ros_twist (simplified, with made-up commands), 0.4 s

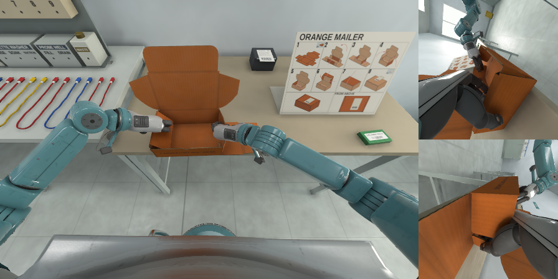R 520 -43 41, 82 2 -57, -3 100 0, 0, tips 13 37 124, 21 50 125, 5 53 125. L 489 180 58, 50 -7 -86, -4 99 -11, 36, tips 15 -10 124, 20 -63 125, 2 -59 125. Base. Head 1 57. Camera 157 1 500, 55 1 -84, 2 -100 0

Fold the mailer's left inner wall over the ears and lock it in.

right_twist: {linear: {x: 0.000, y: 0.000, z: 0.000}, angular: {x: 0.00, y: 0.00, z: 0.00}}
right_gripper: {position: 0.000}
right_thumb: {thumb_x: 0.000, thumb_y: 0.000, thumb_z: 0.000}
right_index: {index_x: 0.000, index_y: 0.000, index_z: 0.000}
right_middle: {middle_x: 0.000, middle_y: 0.000, middle_z: 0.000}
left_twist: {linear: {x: 0.001, y: 0.003, z: 0.003}, angular: {x: -0.05, y: 0.06, z: -0.06}}
left_gripper: {position: 0.050}
left_thumb: {thumb_x: 0.003, thumb_y: -0.016, thumb_z: 0.002}
left_index: {index_x: 0.003, index_y: -0.031, index_z: -0.002}
left_middle: {middle_x: 0.006, middle_y: -0.023, middle_z: 0.002}
cmd_vel: {linear: {x: 0.000, y: 0.000}, angular: {z: 0.000}}
head: {pan: 0.00, tilt: 0.00}
